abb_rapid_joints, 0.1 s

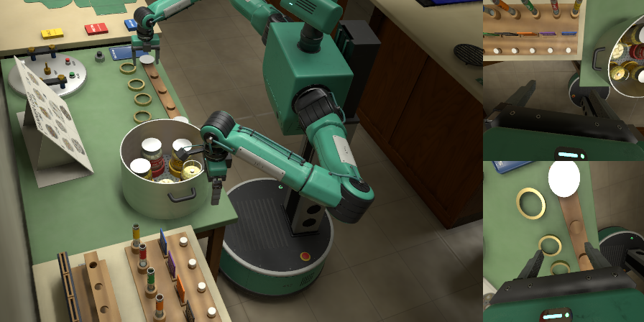R joints 98 70 -111 97 -89 77 -68, 555 -478 109, 0 1 -100, -100 -8 0, 84. L joints 142 77 -123 113 107 -102 35, 454 443 344, 0 0 -100, -1 -100 0, 110. Torso joints 589. Base. Camera 698 1337 1392, -24 -66 -71, -97 22 12
T_ROB_R: MoveAbsJ [98.0,70.5,-110.6,97.4,-88.7,76.6,-68.1], vmax, fine, tool0;
T_ROB_R: g_MoveTo 84.2;
T_ROB_L: MoveAbsJ [142.3,76.6,-123.0,113.3,107.2,-102.3,34.6], vmax, fine, tool0;
T_ROB_L: g_MoveTo 110.0;
Set_torso [588.8];
Set_base [0.0,0.0,0.0];

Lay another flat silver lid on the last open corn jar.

T_ROB_R: MoveAbsJ [95.9,73.8,-110.1,92.3,-88.9,75.3,-71.6], vmax, fine, tool0;
T_ROB_L: MoveAbsJ [142.3,76.5,-123.0,113.2,107.2,-102.3,34.6], vmax, fine, tool0;
